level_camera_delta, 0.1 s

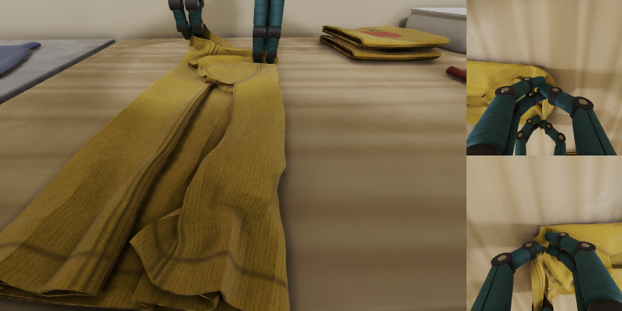R 55 92 387, -1 100 -6, -12 -6 -99, 0, tips 0 -8 143, 12 8 145, -12 8 145. L -67 56 405, 1 100 0, 11 0 99, 0, tips 0 1 140, 12 -6 145, -12 0 143. Base. Head 0 40. Camera 895, 0 64 76, 100 0 0

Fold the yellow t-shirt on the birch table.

R500486497502499500500t500509496i500493497m500494497 L500496500t500483489i500520489m500513493 B500500500
